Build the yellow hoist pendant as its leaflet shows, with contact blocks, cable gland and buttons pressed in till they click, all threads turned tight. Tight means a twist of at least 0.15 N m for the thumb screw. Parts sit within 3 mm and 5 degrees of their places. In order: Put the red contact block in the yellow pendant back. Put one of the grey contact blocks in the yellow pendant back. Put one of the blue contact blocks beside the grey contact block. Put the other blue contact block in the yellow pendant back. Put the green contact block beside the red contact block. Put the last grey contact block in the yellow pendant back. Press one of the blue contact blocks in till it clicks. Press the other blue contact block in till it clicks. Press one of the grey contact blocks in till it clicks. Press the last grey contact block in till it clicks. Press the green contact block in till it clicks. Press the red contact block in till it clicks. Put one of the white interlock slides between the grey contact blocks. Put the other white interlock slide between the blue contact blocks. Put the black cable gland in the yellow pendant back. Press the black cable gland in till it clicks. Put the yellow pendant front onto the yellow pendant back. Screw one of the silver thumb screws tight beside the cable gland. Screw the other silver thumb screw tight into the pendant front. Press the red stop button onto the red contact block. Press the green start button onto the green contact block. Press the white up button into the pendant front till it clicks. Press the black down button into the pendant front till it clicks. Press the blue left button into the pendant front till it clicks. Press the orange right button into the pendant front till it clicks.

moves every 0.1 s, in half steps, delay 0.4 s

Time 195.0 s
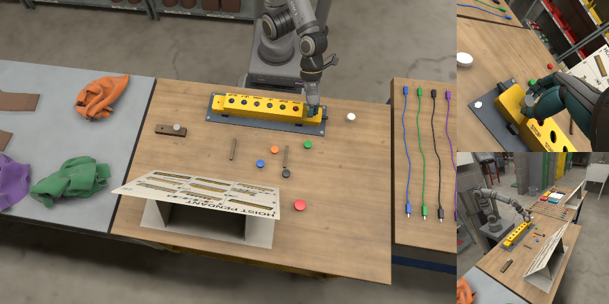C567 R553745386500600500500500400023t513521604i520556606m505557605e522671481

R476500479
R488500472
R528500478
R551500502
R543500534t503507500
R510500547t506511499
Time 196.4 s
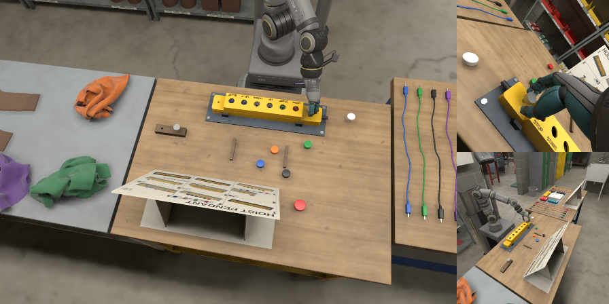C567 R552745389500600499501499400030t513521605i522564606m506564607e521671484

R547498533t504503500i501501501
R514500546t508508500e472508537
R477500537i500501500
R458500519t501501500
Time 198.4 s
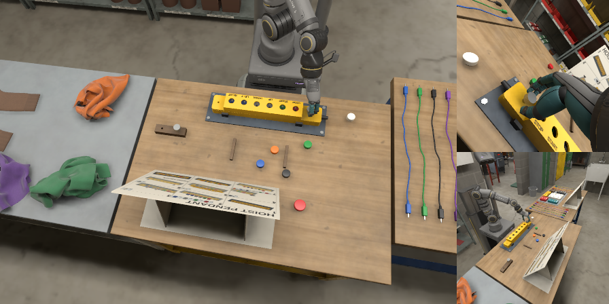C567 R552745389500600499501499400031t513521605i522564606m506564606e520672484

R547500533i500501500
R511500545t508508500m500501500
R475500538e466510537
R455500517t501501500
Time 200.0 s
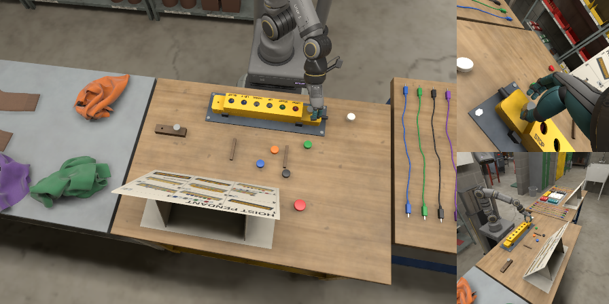C567 R557745385500600500500500400029t511517605i520558605m505558605e523670478

R471502463i498494500m499492498
R507500453i498492499m500498500
R548500462m500501501
R560500496i500499500
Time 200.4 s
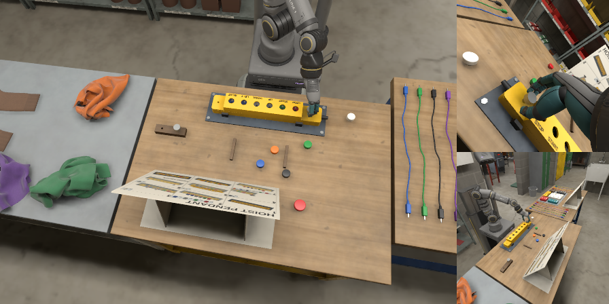C567 R552745389500600499501499400031t513520605i522564606m506564607e519672483

R545500533t505503500i500501500
R514500546t509508500
R477500537t504504500e466510537
R457500517t501501500
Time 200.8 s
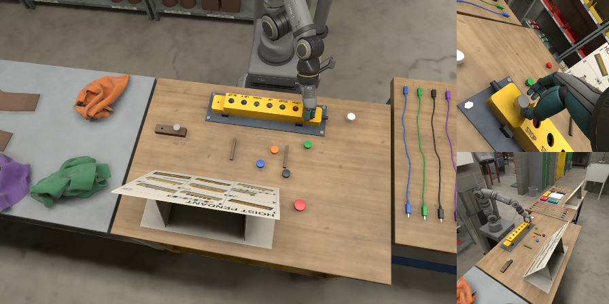C567 R551746383500600500500500400028t508517604i520558605m505557605e522670478

R446502503m499494498
R456502494i500499500m499491498
R478502484i499494500m499492498
R497502480i499491499m500498500
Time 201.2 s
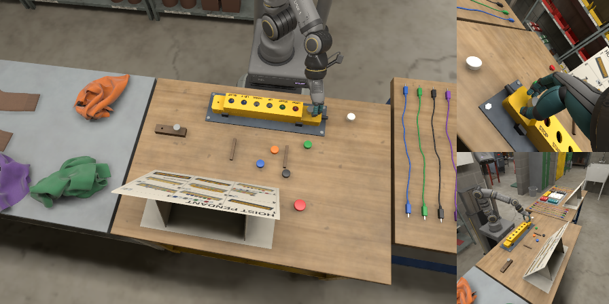C567 R556745389500600499500499400028t513520604i520558605m506564607e521671482

Rt499500500i499493499m500501500
Ri499495499
hold
hold
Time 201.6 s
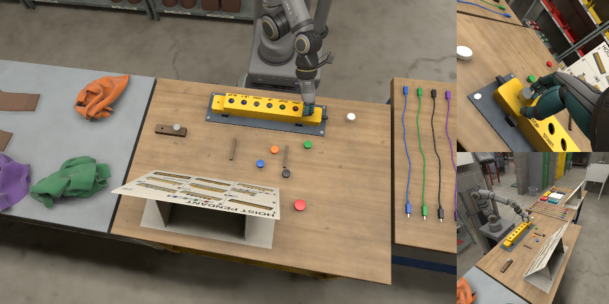C567 R549746388500600500500500400027t513520604i521563606m505558605e518672483

Ri500499500
hold
Ri501500500
Ri500501500
Ri500501500
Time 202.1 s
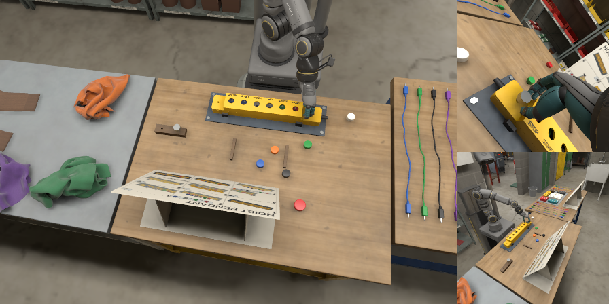C567 R550746386500600500500500400025t513520605i520557605m505559605e520671481

Ri500501500
R497500499i500501500
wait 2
R493500485
R495500472
R525500473
R555500488
R554500522
R533500546t508505500
R494500544t508508499
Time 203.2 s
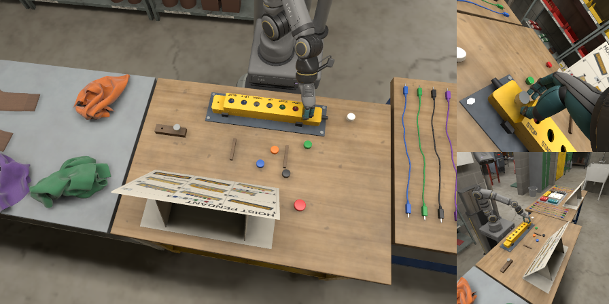C567 R549746385500600500500500400025t513520605i520558605m505559605e520671479

R465498529t502502500
R450500508
R448502496m499491498
R462502475m499490498
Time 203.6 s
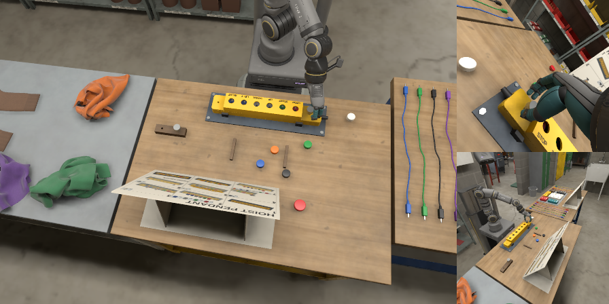C567 R557746386500600500500500400028t511518605i520558605m505559605e522671479

R486502454i498492499m500495499
R529500456i499494499m500500501
R559500476i500499500m500502501
R554500517
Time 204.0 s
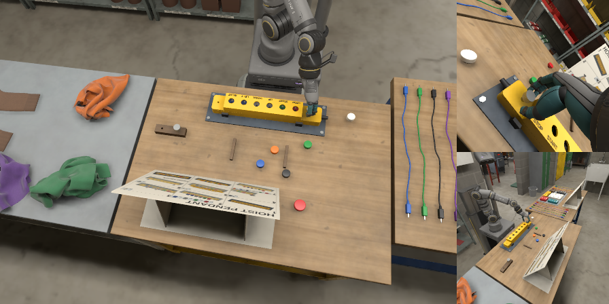C567 R551746389500600499500499400030t513520605i521565606m506561605e518672483

R532500544e479506524
R492500545t506507499
R465500529t501502500
R450502509
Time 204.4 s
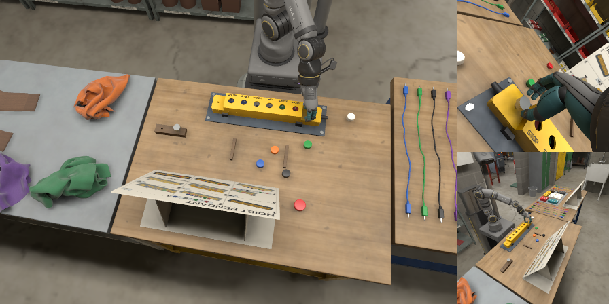C567 R552746383500600500500500400030t507515605i520557605m505558605e522670477

R448502496m499491498
R460502476m499490497
R485500455i498492499m500496499
R528500457i499493499m499500500
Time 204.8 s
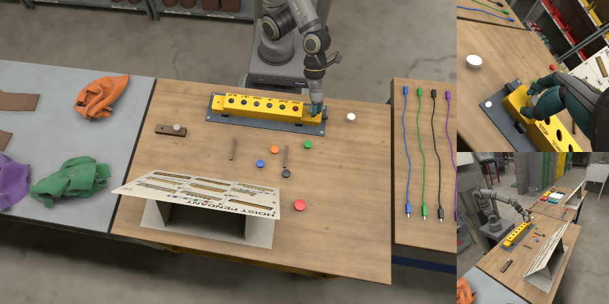C567 R555746389500600499501499400029t513520604i520558605m506566607e519671481

R559500476i500499500m500502501
R554500517
R532500544t507505499
R494500544t506507499
